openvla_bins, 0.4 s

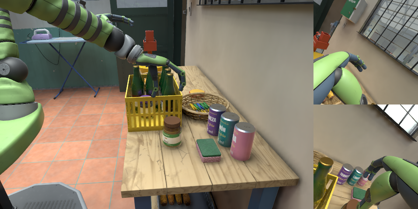R 35 -51 732, 34 87 36, 92 -24 -29, 90, tips 15 -12 143, 24 93 144, 6 93 144. L -156 -370 974, 89 44 -15, -39 54 -75, 118, tips 15 27 141, 23 -110 144, 6 -110 144. Camera 485, -2 -90 -44

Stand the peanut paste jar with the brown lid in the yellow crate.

136 165 129 128 132 131 195 128 128 128 128 128 128 128 128 128 128 128 128 128 128 128 255 128 128 128 128 128 128 128 128 128
